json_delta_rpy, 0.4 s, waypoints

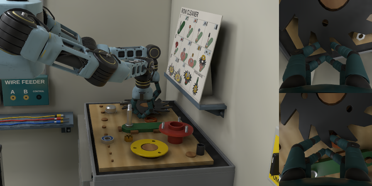R 507 126 45, 4 15 -99, 96 -27 0, 19, tips 18 -18 130, 19 17 131, -19 5 126, -19 -5 126. L 590 340 47, -2 -6 -100, -96 26 0, 19, tips 19 17 130, 19 -18 131, -19 -5 126, -19 5 126. Base. Camera 217 -1198 563, 19 93 -30, 98 -19 4

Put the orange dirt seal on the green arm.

{"right": {"position": {"x": -12.3, "y": -67.6, "z": 82.1}, "rotation": {"roll": -0.1, "pitch": -0.1, "yaw": 11.6}, "grip": 0.03, "thumb": {"thumb_x": 0.5, "thumb_y": 24.6, "thumb_z": -11.6}, "index": {"index_x": -1.0, "index_y": -35.6, "index_z": -20.8}, "middle": {"middle_x": 0.0, "middle_y": -19.1, "middle_z": -12.6}, "ring": {"ring_x": 0.0, "ring_y": 19.5, "ring_z": -12.3}}, "left": {"position": {"x": -57.1, "y": -54.2, "z": 84.9}, "rotation": {"roll": -0.2, "pitch": 0.0, "yaw": 11.3}, "grip": 0.04, "thumb": {"thumb_x": -0.4, "thumb_y": -22.8, "thumb_z": -10.5}, "index": {"index_x": 1.0, "index_y": 35.9, "index_z": -20.9}, "middle": {"middle_x": 0.0, "middle_y": 20.0, "middle_z": -12.4}, "ring": {"ring_x": 0.0, "ring_y": -20.0, "ring_z": -12.4}}}
